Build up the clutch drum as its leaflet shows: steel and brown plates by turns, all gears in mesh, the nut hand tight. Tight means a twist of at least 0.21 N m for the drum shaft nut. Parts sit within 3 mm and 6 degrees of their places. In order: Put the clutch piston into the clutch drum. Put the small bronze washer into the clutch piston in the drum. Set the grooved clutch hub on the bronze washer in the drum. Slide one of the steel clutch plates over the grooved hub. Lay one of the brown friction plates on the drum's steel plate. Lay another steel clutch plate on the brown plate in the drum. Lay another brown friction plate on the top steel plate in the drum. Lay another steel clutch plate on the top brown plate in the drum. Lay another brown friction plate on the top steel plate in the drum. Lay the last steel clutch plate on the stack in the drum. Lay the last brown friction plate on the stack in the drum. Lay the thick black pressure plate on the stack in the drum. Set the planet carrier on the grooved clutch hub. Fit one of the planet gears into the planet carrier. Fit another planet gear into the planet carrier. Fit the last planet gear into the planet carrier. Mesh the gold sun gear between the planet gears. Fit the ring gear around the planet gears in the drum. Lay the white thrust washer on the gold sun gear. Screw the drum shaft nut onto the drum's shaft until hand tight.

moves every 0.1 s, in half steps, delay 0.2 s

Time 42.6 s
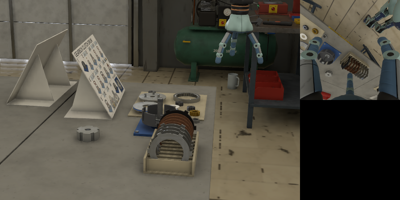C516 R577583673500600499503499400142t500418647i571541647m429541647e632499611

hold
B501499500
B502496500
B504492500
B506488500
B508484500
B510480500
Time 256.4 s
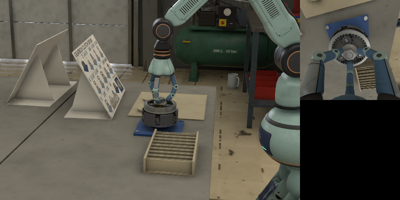C516 R513625691500600500571500430040t500472647i524514647m476514647e580508691

hold
hold
Rt500506500i491495500m509495500
R500500500500510500500
R500500500500546500500t500506500i495497500m505498500
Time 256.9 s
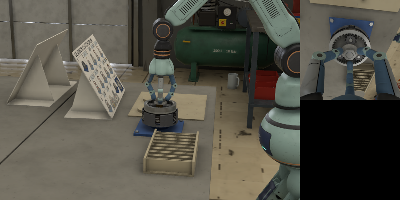C516 R513625691499600500583500445040t500472647i524514647m476514647e580508692

R500500500500586500500t500502499i498499499m501500499
R500500500500606500500t500506497i493497496m505497497
R502500499498610501500t500510496i487494494m510494495
R502500499498612501500t500512495i486493493m513493494
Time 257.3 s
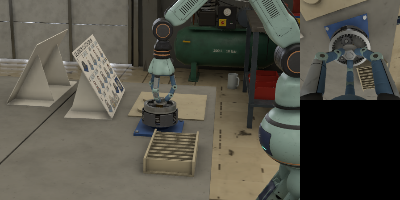C516 R513625691500600500552500415029t500476647i519510647m482510646e580508692

R502500499498610501500
R502500499498612501500
R502498499498614501500i489493494
R503498498499614498500
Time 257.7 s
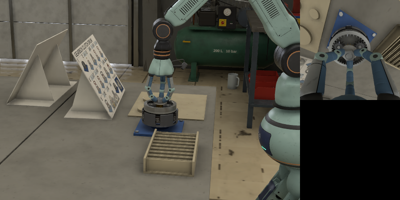C516 R513625691499600500472500404026t500477646i517510646m483509646e580508692

R503500498497612499500
R503500498498610501500
R502498496498610501500
R504500495497610499500
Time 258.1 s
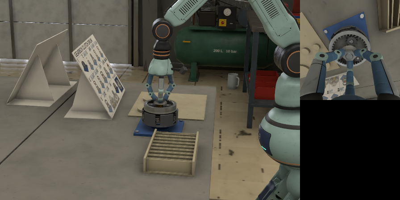C516 R512625691499600500410499457025t500478646i516511646m483510646e580508692

R504500495497612499500
R502500496500612500500
R502500496500612500500i490491495m513491493
R502500496498610501500
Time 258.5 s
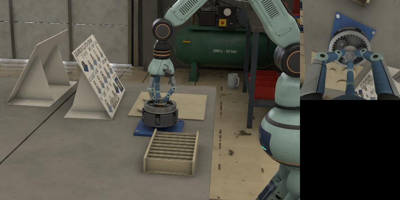C516 R513625691500600500408500538026t500479646i516511646m482512646e580508692

R502500496498612501500
R501500495498610501500t500508497i488490494m513490493
R501500495498610501500
R501500495498612501500
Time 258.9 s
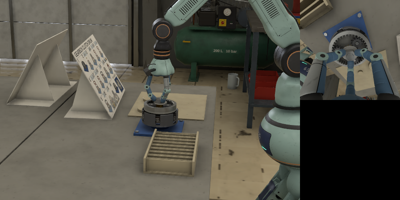C516 R513625691500600501466499594026t500480646i517511646m483512646e580508692

R501500495498612501500
R501500495498610501500i487491493m513488492
R501500495498612501500
R501500495498612501500
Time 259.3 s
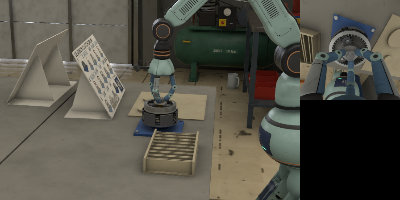C516 R513625691500600500546500589026t500480646i518511647m484512646e580508692

R500500496498602501500i486492493m511489493
R500500496498564501500
R500500496500524500500
Ri485494493m510490494
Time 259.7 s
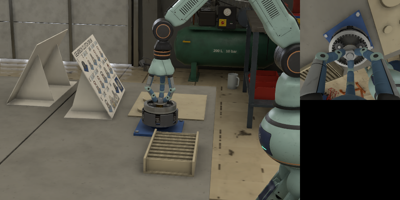C516 R513625691499600500595500531025t500479646i519510647m485511646e580508692

hold
R499500498500500500500
hold
hold
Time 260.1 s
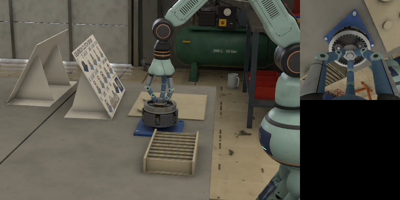C516 R513625691500600501597500526025t500479646i519510647m485511646e580508692

hold
R500500500500500500500
hold
hold
hold
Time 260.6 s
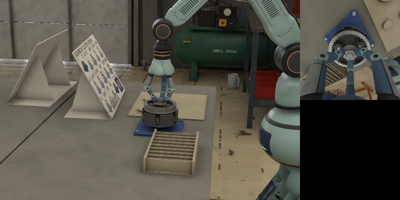C516 R513625691500600501597500525025t500479646i518511646m484510646e580508692

R499500498m510491494
R500500496500498500500t500504498i493497497m505495497
R499500494500488500500t500499500i501500500m499500500
R499500494500452500500t500497500i502501500m498501500
R500500496500414500500t500496500i503502500m496502500
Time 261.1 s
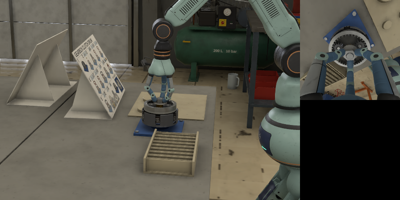C516 R513625691500600501596500527026t500478646i519511646m484510646e580508692

R499500498500394500500t500496500i502501499m496502500
R498500501502390499500m497502500
R498500501502392499500i500498499
R500500500501388497500
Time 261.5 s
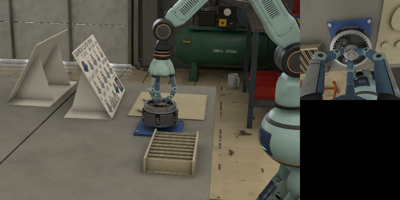C516 R513625691499600500561500579036t500474646i523515647m480512646e580508691

R500500500499390498500i500499500m499501500
R500500500500392500500m498501500
R500500500502390499500
R500500500502392499500m499500500
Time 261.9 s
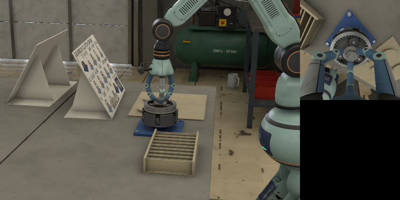C516 R513625691500600500483500599037t500473646i523513646m479513646e580508691

R500500500500392500500i501500500
R500500500500392500500t500499500
R500500500502390499500
R500500500502390499500
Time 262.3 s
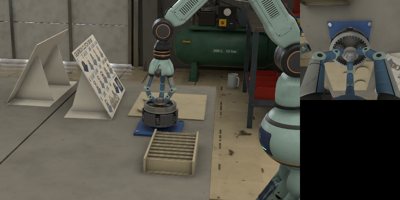C516 R513625691499600500416499554038t500473646i523513646m477514646e580508691

R500500500502390499500
R500500500502390499500
R500500500502390499500
R500500500502390499500
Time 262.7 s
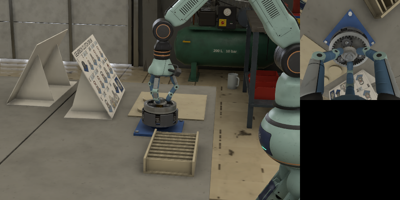C516 R513625691499600500403499476039t500472646i524513646m476514646e580508691

R500500500502390499500
R500500500502390499500
R500500500502390499500
R500500500502392499500
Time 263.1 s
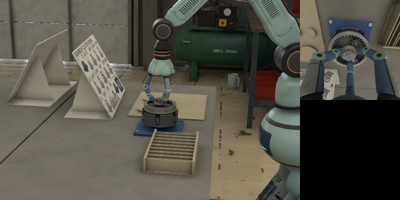C516 R513625691499600500452500412039t500472646i524513646m477514646e580508691

R500500500501390497500m500500501
R500500500501390497500
R500500500500392500500
R502500499500392500500
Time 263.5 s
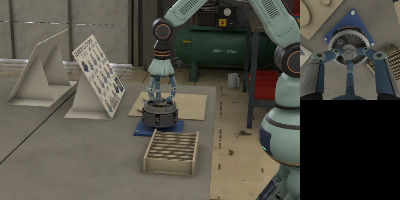C516 R513625691500600500533500405039t500472646i524513646m476514647e580508691

R502500499502390499500
R500500500502398499500
R500500500500436500500
R500500500500478500500
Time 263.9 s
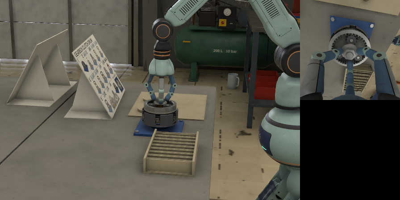C516 R513625690500600500591500459039t500472646i524513646m476514647e580508691

hold
hold
R500500500500502500500t500506500i496498500m505497499
R500500500500510500500t500510500i492496500
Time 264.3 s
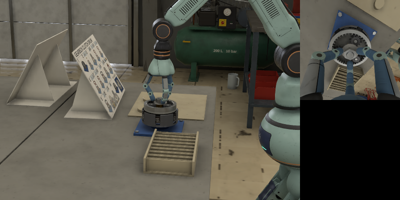C516 R513625690500600500597500477039t500472646i524513646m476514647e580508691

R500500500498546501500t500505500i495498500
R500500500498586501500t500498499i501501500m504498500
R503502501500606500500t500498499m504498500
R503502501500610500500t500509497i492495496m506496497
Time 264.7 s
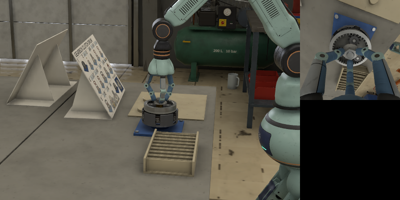C516 R513625690499600500589500455032t500476648i521512647m481511646e580508691

R500500500498608501500t500523491i475486487m520488487
R500500500498608501500t500533482i464479473m532481473
R502500499498610501500t500535478i464479470m535479469
R501498497498610501500t500534479i465478471
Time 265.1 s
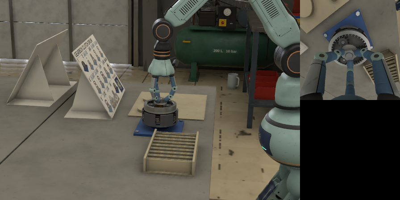C516 R513626691499600500528500404025t500477646i517511645m485509645e580508691

R502498499498610501500i467478472
R502498499498610501500
R503498498497610499500
R503498498497610499500
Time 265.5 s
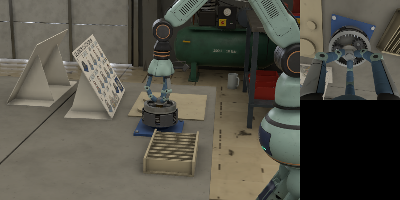C516 R512626691499600500448500414024t500478646i515511644m484509645e580508692

R504498495498610501500
R504498495498610501500
R504498495498610501500i468477472m535480470
R504498495498612501500
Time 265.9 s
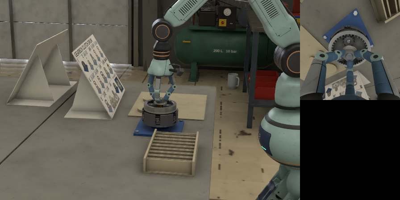C516 R512626691499600500402500480024t500479646i515512644m484510645e580509692

R503498493498610501500
R503498493498610501500
R503498493498610501500t499531481i468474471
R503498493498610501500
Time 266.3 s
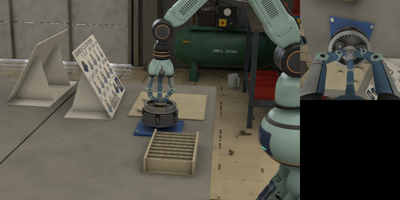C516 R513626691500600501418499558024t500480645i515513645m484511645e580509692

R501498495498608501500t499530481i467474470m536477469
R501498495498610501500
R500498493498610501500
R500498493498610501500
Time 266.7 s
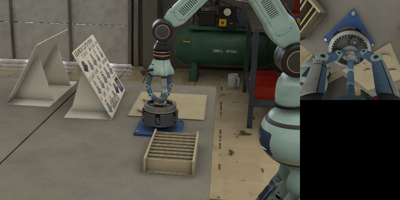C516 R513626691500600500487500599024t500481645i515513645m484511645e580509692

R500498493498610501500
R500498493498610501500
R499498494499610503500
R500498496499604503500t499531481i462478469m531475470
